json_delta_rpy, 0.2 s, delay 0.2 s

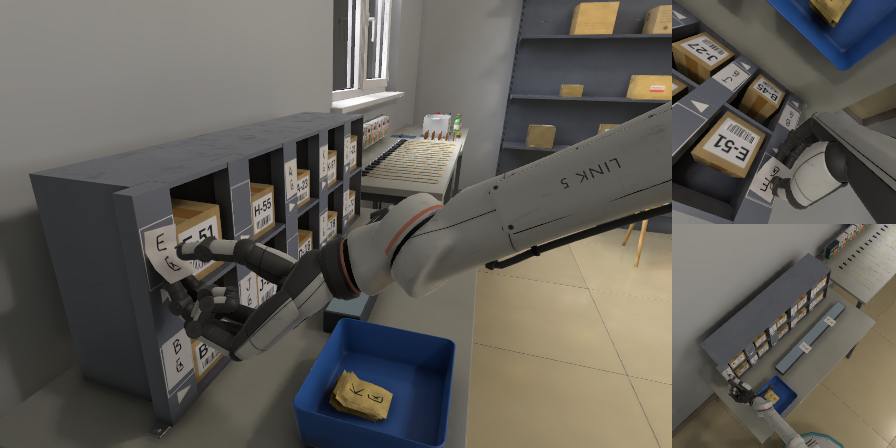R 745 121 248, 94 26 22, 18 16 -97, 22, tips 21 44 176, 33 87 178, 8 88 178, -15 57 94, -31 56 85. Base. Camera 357 410 485, 48 -80 -36, -85 -52 1

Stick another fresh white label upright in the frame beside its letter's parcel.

{"arm": {"position": {"x": -2.7, "y": 0.3, "z": 0.2}, "grip": 0.14, "thumb": {"thumb_x": -0.9, "thumb_y": -1.2, "thumb_z": 0.0}, "index": {"index_x": 0.0, "index_y": -1.1, "index_z": 0.0}, "ring": {"ring_x": 0.1, "ring_y": -0.1, "ring_z": -1.0}, "little": {"little_x": 0.7, "little_y": 0.0, "little_z": -1.0}}}
